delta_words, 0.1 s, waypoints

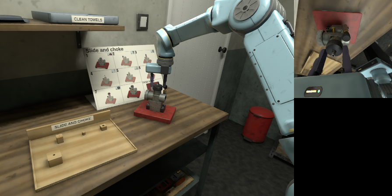R 85 269 736, 0 100 1, 100 0 -8, 42. Base. Camera 420, 2 42 91, 100 -6 0

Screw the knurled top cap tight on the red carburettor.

R left 1 down 1 ccw 1 close 41 B500500500
